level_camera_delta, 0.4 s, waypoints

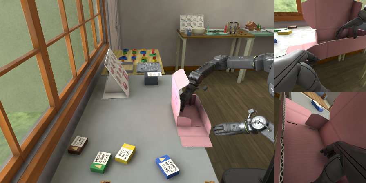R 297 676 1021, -2 100 -1, -72 -2 -69, 81, tips 12 -11 103, 17 89 104, 3 90 105, -11 91 103, -24 88 86. L 454 673 805, 0 76 64, 100 3 -4, 81, tips 12 10 103, 18 -89 104, 3 -90 105, -11 -90 102, -23 -88 86. Base. Camera 706, -1 48 88, 100 2 0

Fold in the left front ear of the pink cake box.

R498529500500500500500i500500500m500500500l500500500 L500506498500498497500t500500500i500500500m500501500r500500500l500500500 B500500500
